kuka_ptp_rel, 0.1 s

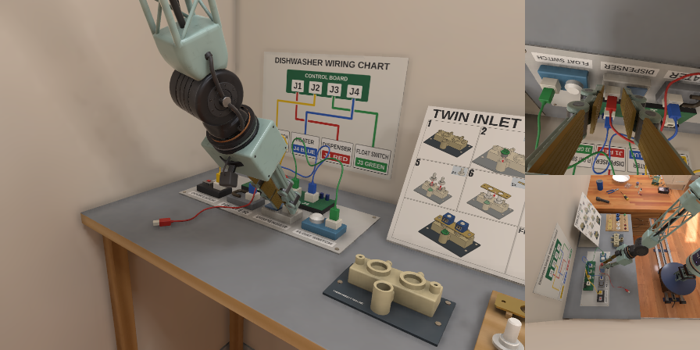R joints -9 49 105 23 -17 -14, 1012 114 59, 67 -1 -74, 2 100 1, 31. Torso joints 151. Base. Camera 379 -294 379, 76 56 -33, 60 -80 3

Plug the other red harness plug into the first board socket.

PTP_REL {A1 0.21, A2 -1.32, A3 0.27, A4 0.54, A5 2.72, A6 0.75}
